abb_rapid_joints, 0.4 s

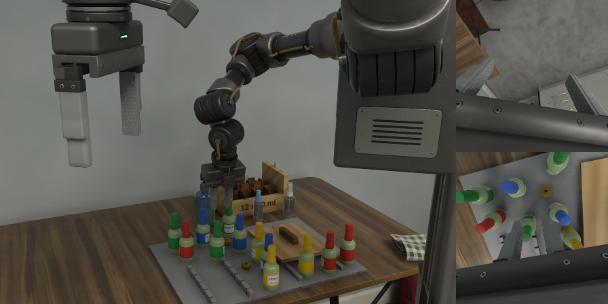R joints 77 37 -115 112 -71 -31 38, 431 -300 910, 12 -16 -98, -80 -60 0, 29. L joints -7 135 11 125 -61 36 142, 368 445 1300, 0 0 -100, 0 100 0, 110. Torso joints 893. Base. Camera 127 914 1441, 22 -93 -29, -97 -23 0
T_ROB_R: MoveAbsJ [77.2,36.6,-114.5,111.6,-71.0,-30.5,38.4], vmax, fine, tool0;
T_ROB_R: g_MoveTo 29.2;
T_ROB_L: MoveAbsJ [-7.5,135.5,11.1,124.9,-60.6,35.7,142.3], vmax, fine, tool0;
T_ROB_L: g_MoveTo 110.0;
Set_torso [892.9];
Set_base [0.0,0.0,0.0];

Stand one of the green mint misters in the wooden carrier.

T_ROB_R: MoveAbsJ [75.6,30.7,-114.3,109.2,-72.2,-30.6,42.8], vmax, fine, tool0;
T_ROB_L: MoveAbsJ [-7.4,135.5,11.2,125.0,-60.6,35.7,142.4], vmax, fine, tool0;
Set_base [0.1,0.0,0.0];
